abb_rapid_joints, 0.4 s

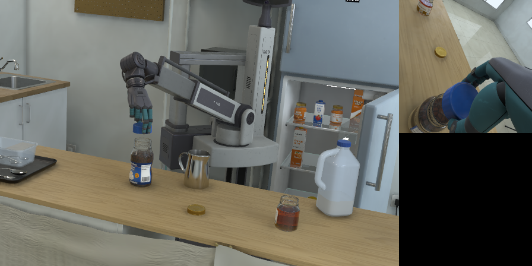R joints 67 112 186 33 -94 -57, 402 -557 210, 0 0 -100, 100 -4 0, 58, tips 14 9 122, 24 83 123, 7 83 123, -8 28 64, -17 31 56. Torso joints 508. Camera 2077 -1174 670, -87 43 -25, 43 90 8
MoveAbsJ [66.8,112.3,186.0,32.8,-93.6,-56.8], vmax, fine, tool0;
g_MoveTo 58.5;
Set_thumb [14.4,9.4,122.4];
Set_index [23.9,82.6,122.9];
Set_middle [6.9,83.2,123.4];
Set_ring [-7.8,28.2,64.4];
Set_little [-16.6,30.6,56.1];
Set_torso [508.4];

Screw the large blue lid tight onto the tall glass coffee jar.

MoveAbsJ [67.1,109.9,167.4,33.1,-92.0,-58.7], vmax, fine, tool0;
g_MoveTo 43.9;
Set_thumb [15.3,26.3,119.4];
Set_index [22.9,73.9,122.8];
Set_middle [6.8,73.0,122.1];
Set_ring [-8.1,28.5,64.0];
Set_little [-16.3,30.6,57.2];
